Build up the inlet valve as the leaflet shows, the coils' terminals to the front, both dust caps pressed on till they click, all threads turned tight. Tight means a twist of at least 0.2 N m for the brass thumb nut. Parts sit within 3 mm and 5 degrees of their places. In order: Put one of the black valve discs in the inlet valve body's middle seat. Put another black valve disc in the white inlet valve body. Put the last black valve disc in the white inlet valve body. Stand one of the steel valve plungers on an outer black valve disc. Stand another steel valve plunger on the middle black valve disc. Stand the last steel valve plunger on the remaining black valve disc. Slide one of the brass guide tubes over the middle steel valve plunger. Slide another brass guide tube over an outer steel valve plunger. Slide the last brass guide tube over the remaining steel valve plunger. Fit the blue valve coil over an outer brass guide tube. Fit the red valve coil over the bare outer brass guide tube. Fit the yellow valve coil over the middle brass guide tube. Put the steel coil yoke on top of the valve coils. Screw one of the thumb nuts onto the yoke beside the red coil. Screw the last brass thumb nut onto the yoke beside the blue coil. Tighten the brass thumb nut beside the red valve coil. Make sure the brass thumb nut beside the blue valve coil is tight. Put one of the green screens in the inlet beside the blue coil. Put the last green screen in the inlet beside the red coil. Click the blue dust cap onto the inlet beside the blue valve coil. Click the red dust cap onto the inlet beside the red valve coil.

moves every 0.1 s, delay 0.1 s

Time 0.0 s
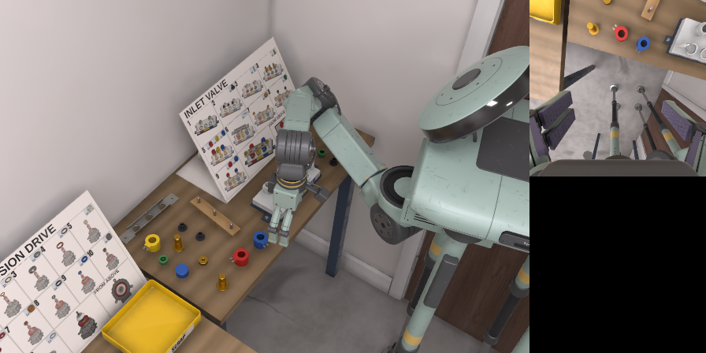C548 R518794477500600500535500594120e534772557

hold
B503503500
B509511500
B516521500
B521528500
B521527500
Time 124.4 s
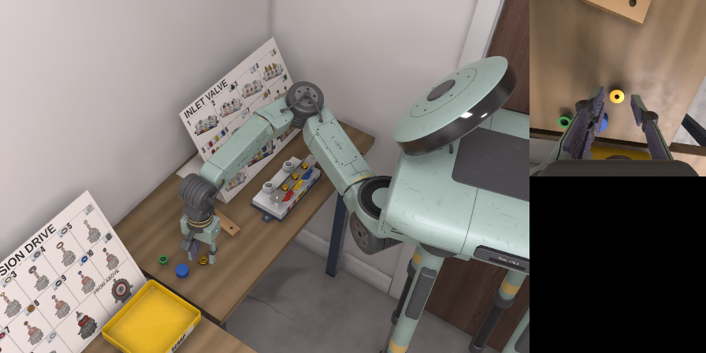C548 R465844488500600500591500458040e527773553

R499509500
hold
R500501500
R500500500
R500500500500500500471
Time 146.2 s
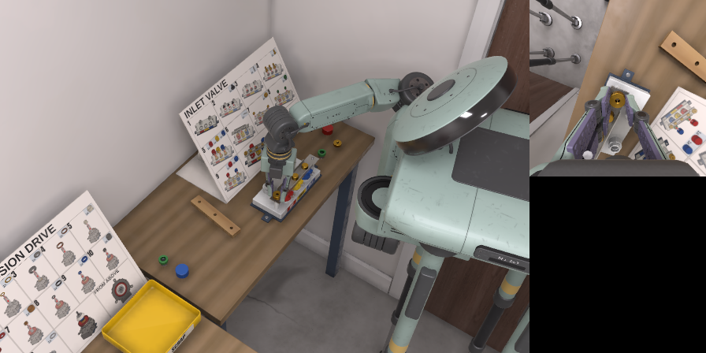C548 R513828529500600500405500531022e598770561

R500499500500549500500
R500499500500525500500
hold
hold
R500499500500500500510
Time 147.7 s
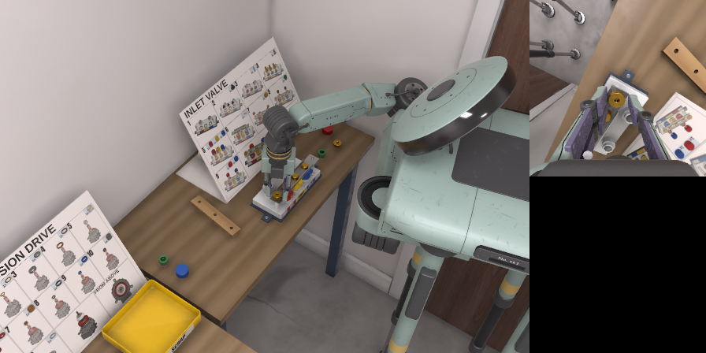C548 R513828530500600499400500498031e596777564

R500500499500437500500e496509503
R500499500500438500500e499501500
R500500500500438500500e500500500
R500500500500439500500e499500500
R501500500500437500500e499499499
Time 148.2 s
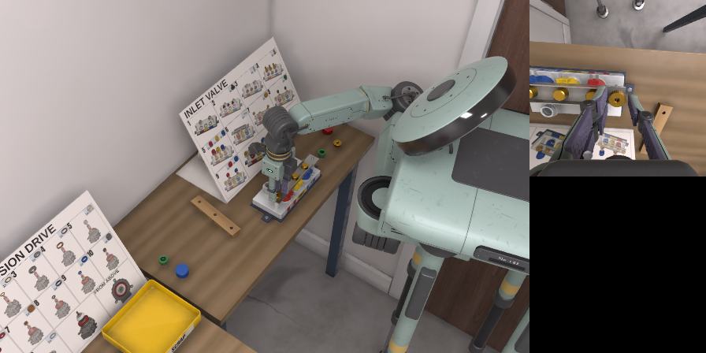C548 R513828529500600500458500409031e594782566

R500500500500438500500e499503501
R500500500500437500500e500500500
R500500500500437500500e500500500
R501500500500438500500e501500500
R500500500500438500500e502496499
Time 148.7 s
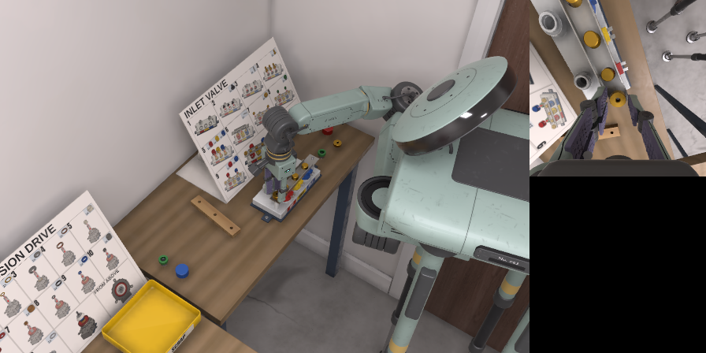C548 R513828529500600500563500422031e594782566

R500500500500437500500e500500500
R500500500500438500500e500500500
R500500500500437500500e500500500
R500500501500439500500e500500500
R500500500500437500500e501499500
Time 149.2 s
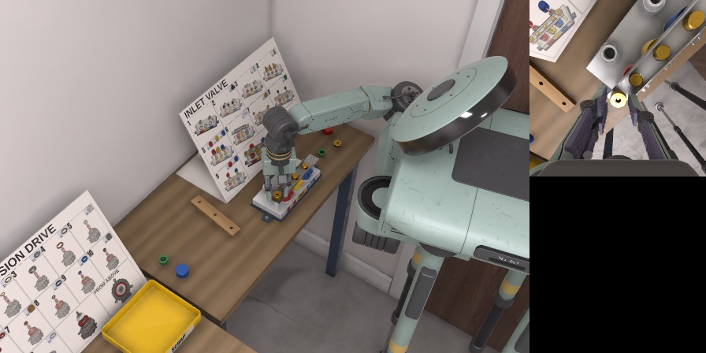C548 R513828529500600500598500522031e594782566

R500500500500437500500e499503501
R500500500500437500500e500500500
R500500500500438500500e497507502
R500500500500436500500
R500500500500442500500
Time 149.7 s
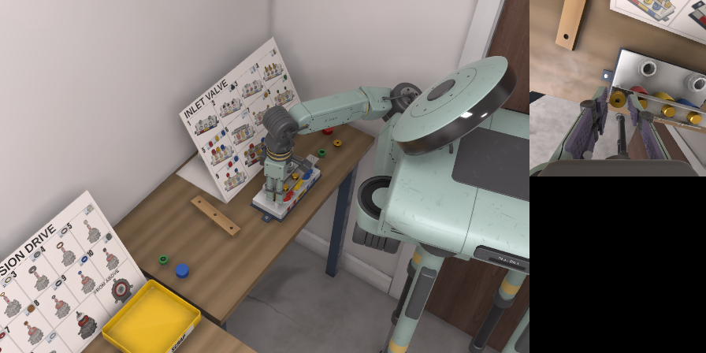C548 R513828529500600500523500597031e594783566

R499501500500462500500
R500500500501485500500
R500500500
hold
hold
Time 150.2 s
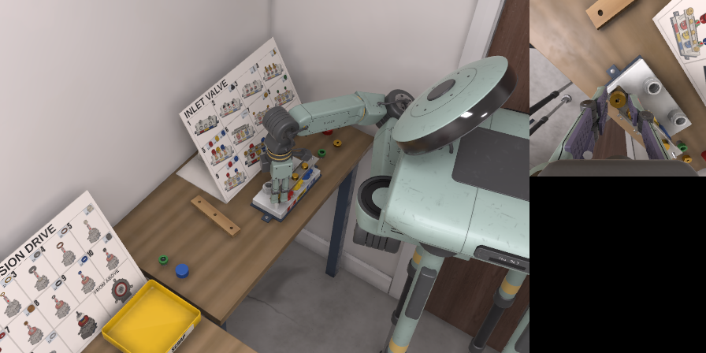C548 R513828529500600500477500597031e591791568

hold
hold
R500501500
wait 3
R500500500500500500479
hold
hold
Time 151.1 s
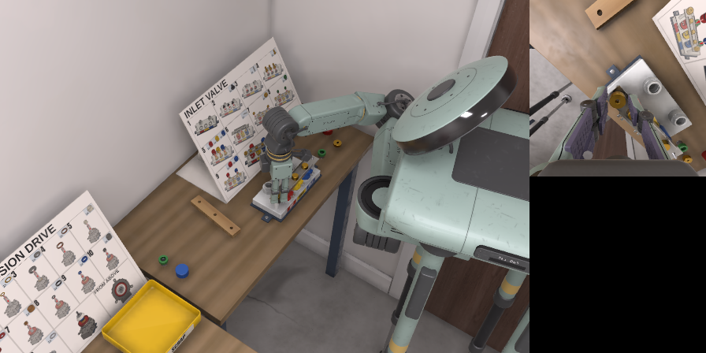C548 R513829529500600500477500597029e591791568

hold
hold
hold
hold
hold
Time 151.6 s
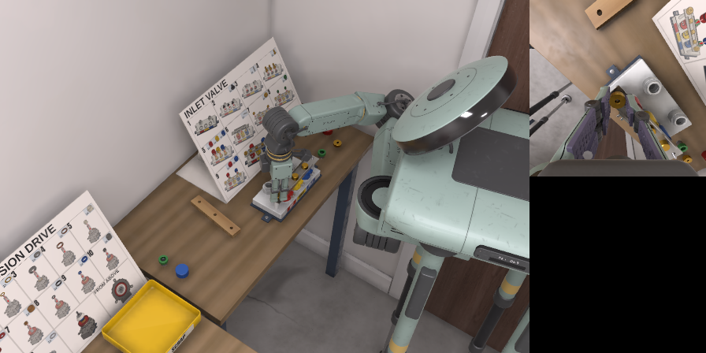C548 R513829530500600500477500597022e591791568

R500500500499514500500e505492498
R500500500499538500500
R500500500499555500500
R500500500500561500500e510470491
R500500500500563500500
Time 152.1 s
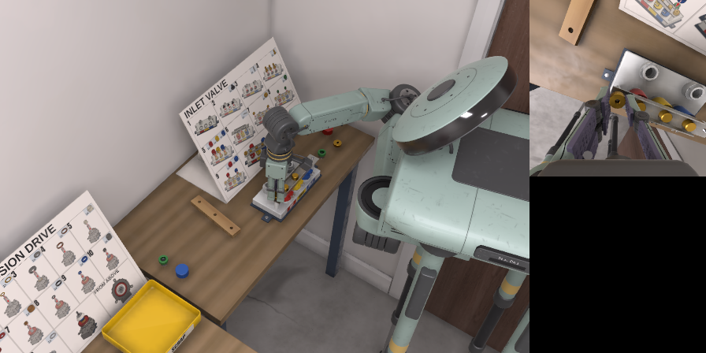C548 R513829530500600500532500595022e594785567

R500500500500563500500
R500500500500563500500e508468487
R499500500500562500500e503480492
R499500500500563500500e501496499
R499499500500563500500e500499500
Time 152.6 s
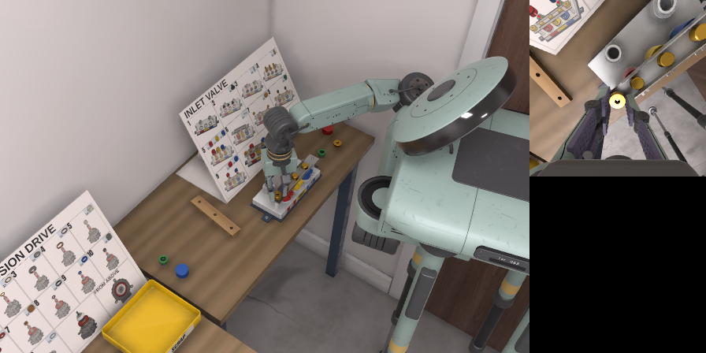C548 R513829530500600500599500512022e598770561

R499499500500562500500e500500500
R499499500500563500500e500500500
R499499500500562500500e500500500
R499499500501562500500e499503502
R499499500500563500500e500499500
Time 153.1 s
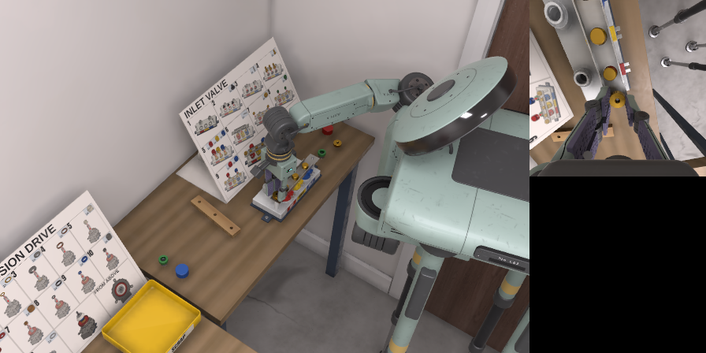C548 R513829529500600500554499416022e598770561

R499499500500563500500e501497499
R500499500501562500500e500501501
R500499500501561500500e498502501
R500499500500562500500e500500500
R500499500500563500500e500499499
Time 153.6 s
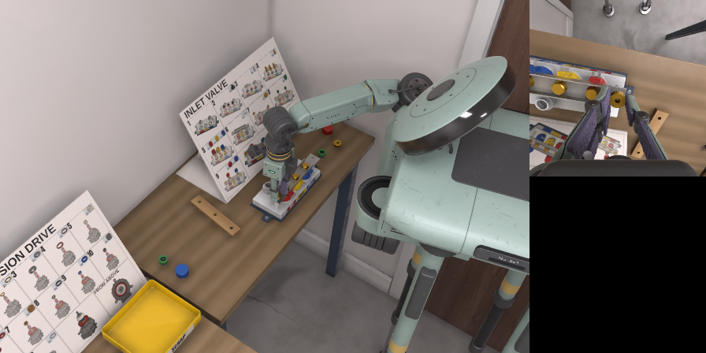C548 R513829529500600500448500414022e597771562

R500499500500562500500e500498499
R500499500500562500500e500499500
R500499500500563500500e499503502
R500499500500563500500e500496498
R500499500500563500500e501496498
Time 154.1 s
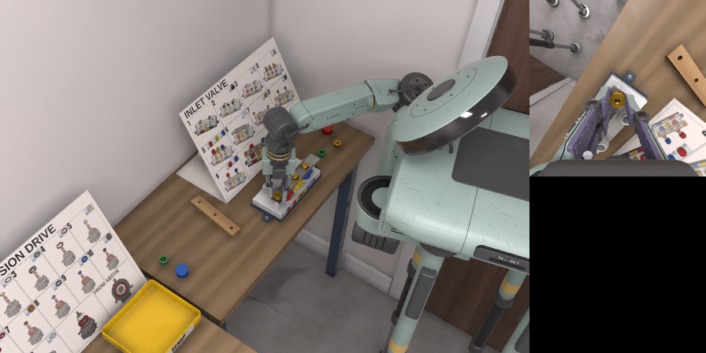C548 R513829530500600500400500509022e597770562

R499499500500562500500e503490496
R499499500500549500500
R499499500499526501500
R499499500499508501500
hold
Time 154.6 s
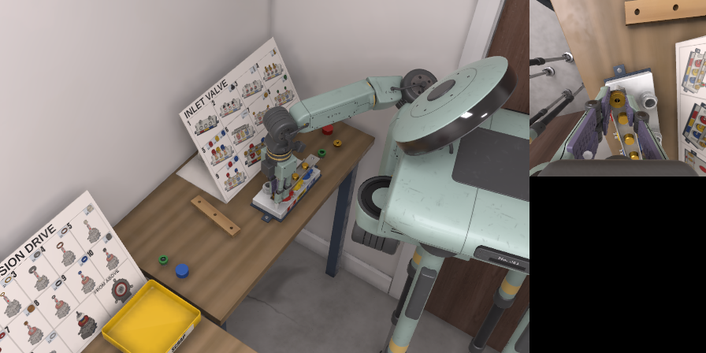C548 R513829530500600500436500577022e598765559

hold
R500500500500500500500
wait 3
R500500500500499500510
R500500500500499500508
hold
hold
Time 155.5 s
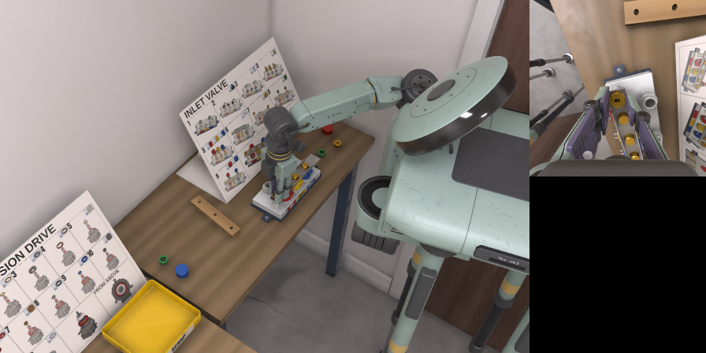C548 R513829530500600500436500577028e599765559

hold
hold
hold
hold
hold
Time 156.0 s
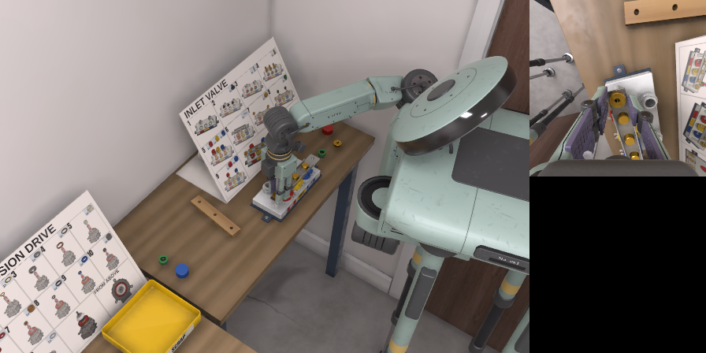C548 R513829530500600500436500577030e599765559

R500492500500499500500
R501484502500497500509
R504484507500491500500
R508490512500485500500
R513496519500476500500
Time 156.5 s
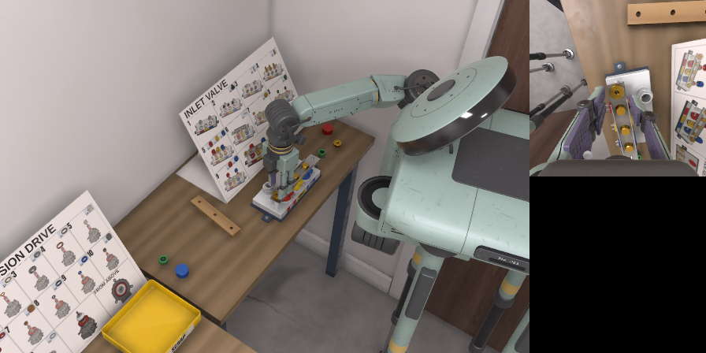C548 R514824531500600500429500571039e600765558

R518500526500467500500
R521503531500461500500
R523503534500457500500e526525496
R524503534501455500500e527514490
R525503534501455500500e527505486
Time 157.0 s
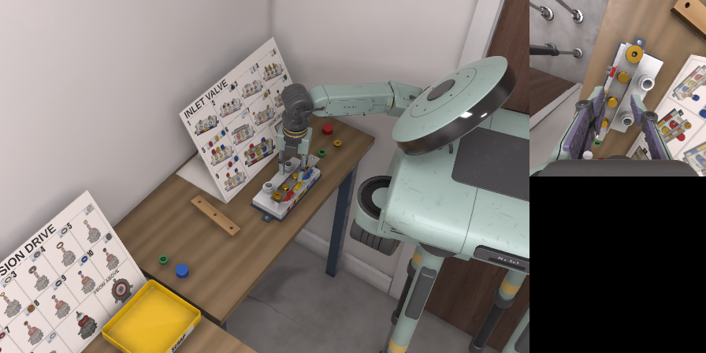C548 R524824546500600499401500514039e611778559

R524503534501456500500e525501485
R523502534501456499500e521501487
R523502534501456499500e519499487
R524503535500454500500e517497486
R524502533500456500500e517499487
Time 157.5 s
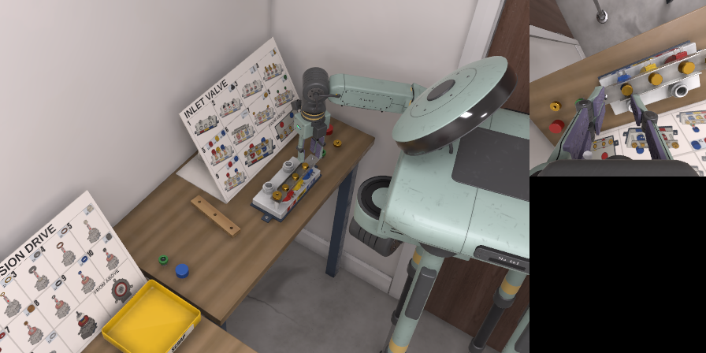C548 R537825564500600500420500439039e624780552

R524503534501455500500e513500489
R523502533501456500500e511501491
R523502534501456500500e509505494
R524502534501455500500e507500494
R524503534501455500500e505502496
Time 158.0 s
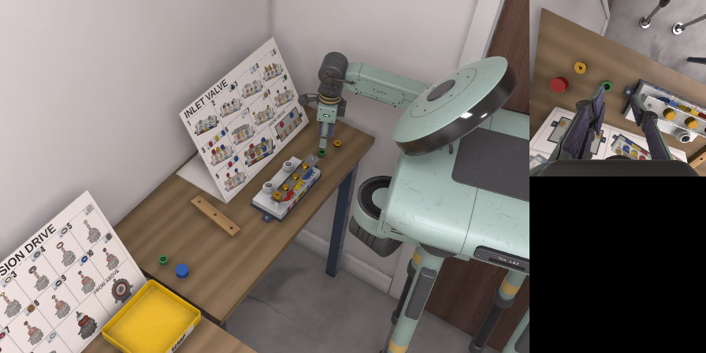C548 R549827581499600500487499401039e630781547

R523504532501458499500e504506498
R519508529501462500500e502501498
R516516523500469500500e502500498
R511524516501479500500e503509500
R506529509501488499500
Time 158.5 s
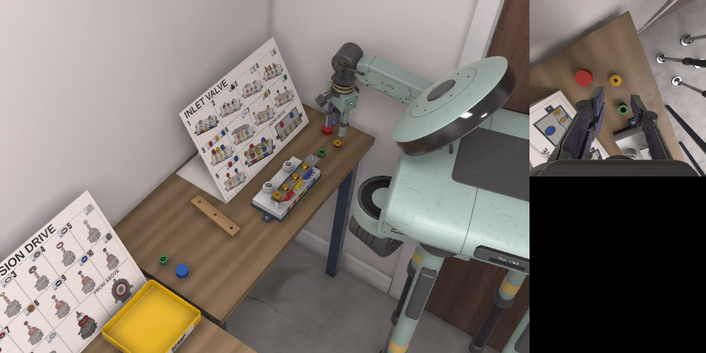C548 R559832596500600499550499414039e633782545

R503529504501494500500
R501518501
R500509500
hold
hold
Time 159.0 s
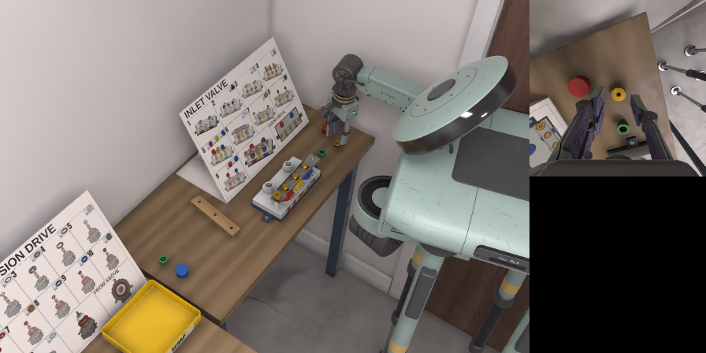C548 R560842598500600500557500418039e634788545

hold
R500504499
R500509499
R501512499
R501513499
R500509500
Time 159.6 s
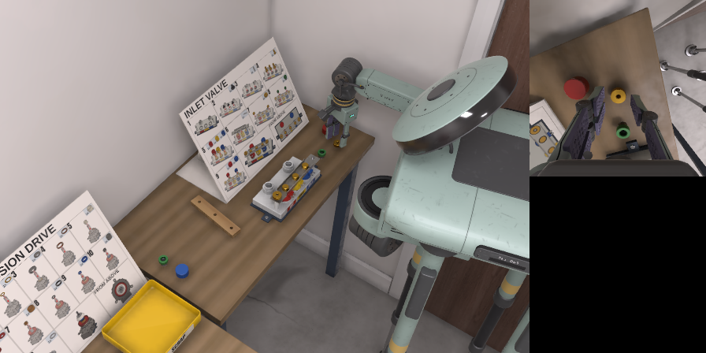C548 R560845597500600500557500418039e634790545

R500505500
hold
hold
R500500500500500499472
hold
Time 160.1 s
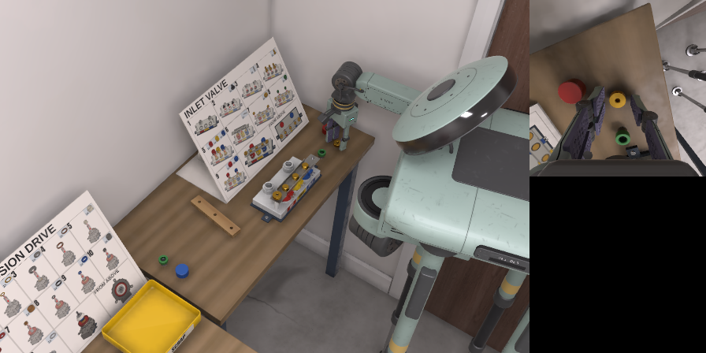C548 R560847597500600500557500418039e635791545

hold
hold
hold
hold
hold
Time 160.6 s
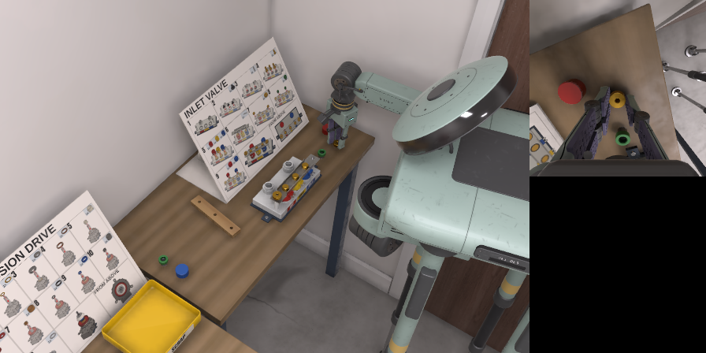C548 R560847597500600500557500418023e634791545

hold
hold
hold
R499491500500499500500
R499481499500497500500
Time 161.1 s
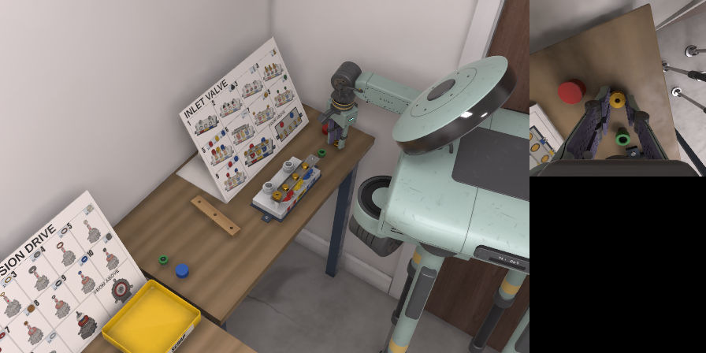C548 R560847597500600500557500418022e634791545

R497475496500491500500
R495475492499484500500
R490480486499473500500
R487486481500464500500
R485489479500458500500
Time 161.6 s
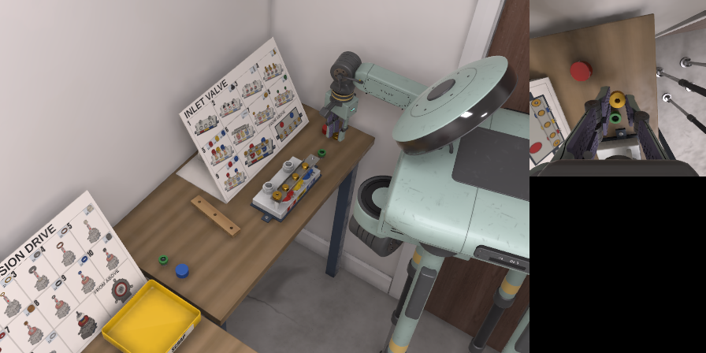C548 R558836594500600500575500434022e633786545

R485489478499456500500
R484489477499455500500e497488500
R484489477500455500500e496486500
R485489477500455500500e494493503
R484489477499454500500e494489502
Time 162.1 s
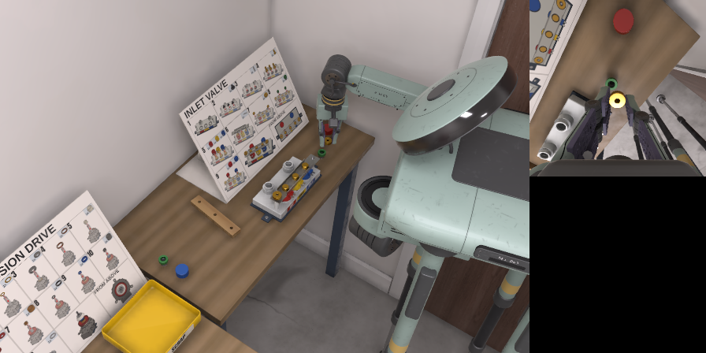C548 R550831582500600500600500506022e632783546

R484489477499454500500e492488503
R484488477500455500500e492494505
R486490480500459500500
R487491482499463500500
R490495486499472500500
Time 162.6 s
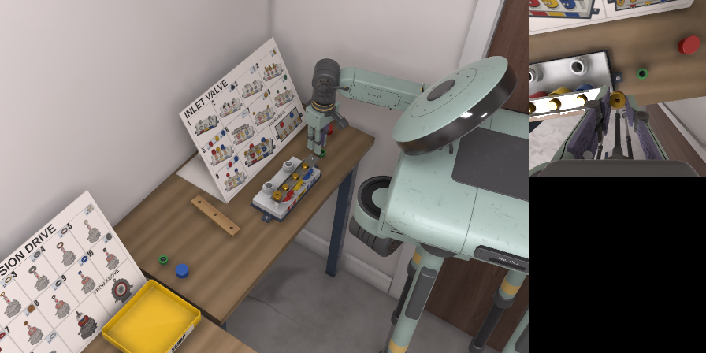C548 R542825571500600501565499576022e628781548

R493499490500481500500
R497504496500491500500
R499506499
R500506500
R500504500500500500500
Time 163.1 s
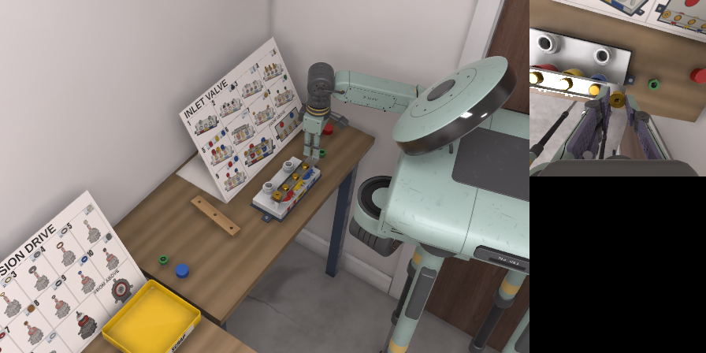C548 R539825566500600500539500592022e626784551

hold
hold
hold
R500501500
R501502499
R501504499
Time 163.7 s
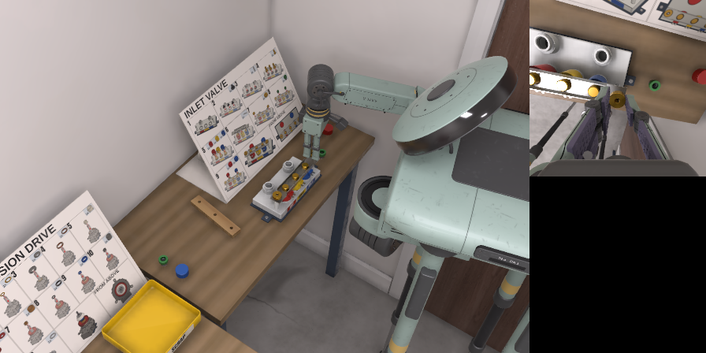C548 R539826566500600500539500592022e626784551

R501504500
R500505501
R500505500
R500504500
hold
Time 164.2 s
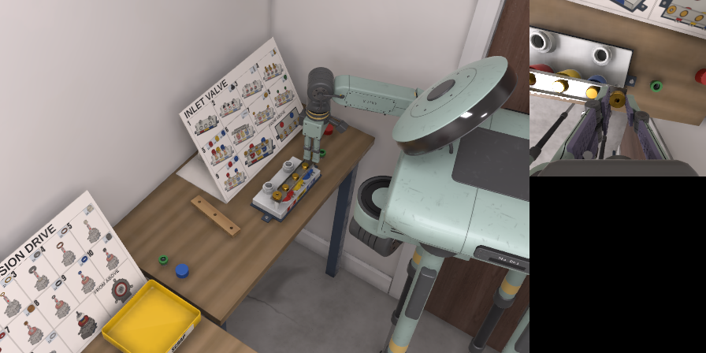C548 R539828566500600500539500592022e626785551

hold
R499501500500524500500
R498501500500549500500e503480493
R498501500500563500500
R499501500500564500500
R499501501500563501500
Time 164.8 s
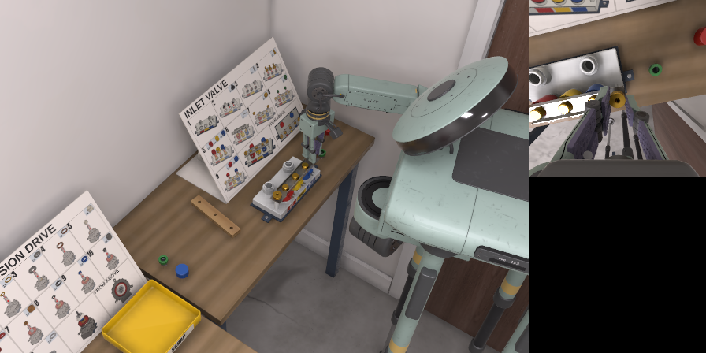C548 R539828566500600500581500558022e627779549

R499501501501563500500
R499501501501563500500e498486495
R499501501501564500500e500493497
R499500501500563500500e500499500
R500500501500563500500e501503501
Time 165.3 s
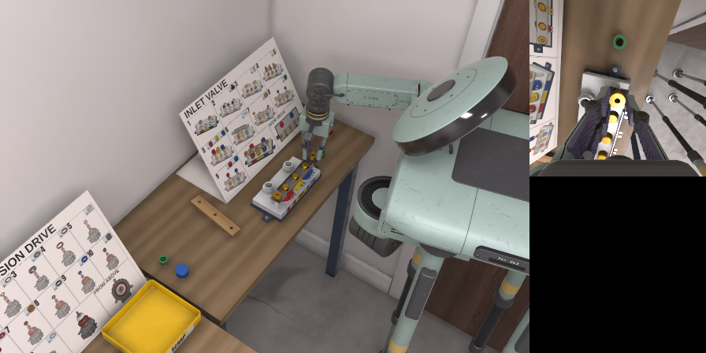C548 R539828566500600500588500452022e627771546

R500500501501563500500e501500500
R500500501501563500500e499499500
R500500501500562500500e500496498
R500500500500563500500e501502500
R501500500500563500500e501499499
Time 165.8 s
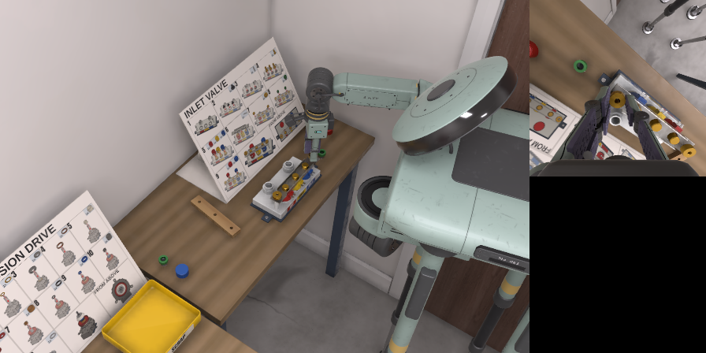C548 R539828566500600499496499400022e627771546

R501500500500563500500e500503501
R501500500500562500500e500496498
R500500500500562500500e499500500
R500500499500563499500e499500501
R500500499500563500500e499501501
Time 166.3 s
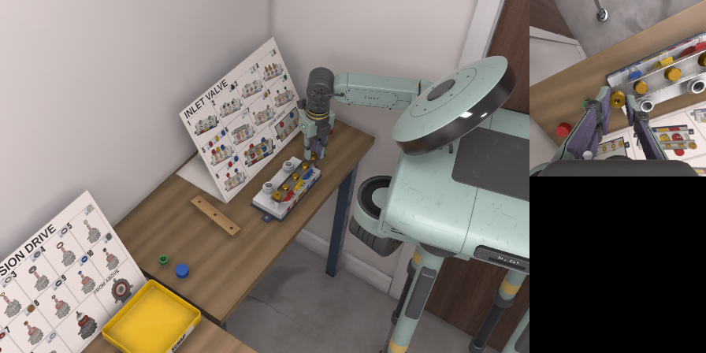C548 R539829567500600500409500459022e627770545

R500500499500561500500e500502501
R500500499499562500500e499498500
R500500499499562500500e498500501
R499500499499562500500e498495499
R499500499500563500500e499499500
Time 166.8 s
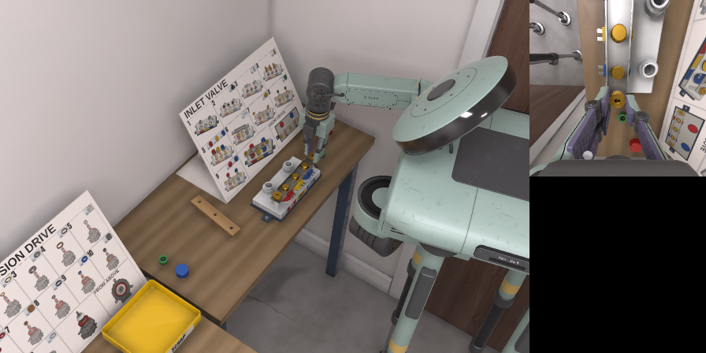C548 R539829567500600500423500564022e627771545

R499500499500558500500e500497499
R499500499500538500500
R499500499500516501500
hold
hold
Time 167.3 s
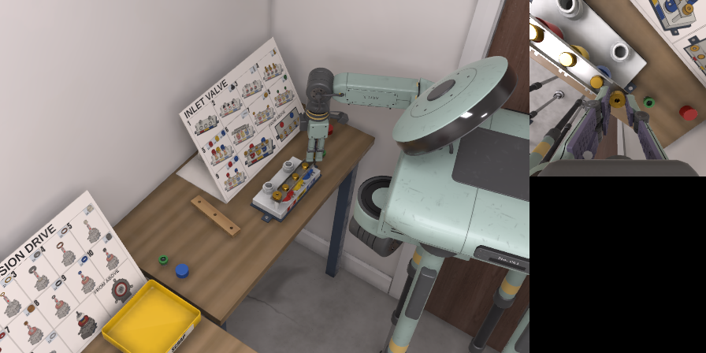C548 R539829566500600500492500600022e627769545

R498500500500499500510
R498500500500499500509
hold
hold
R500500499500496501500
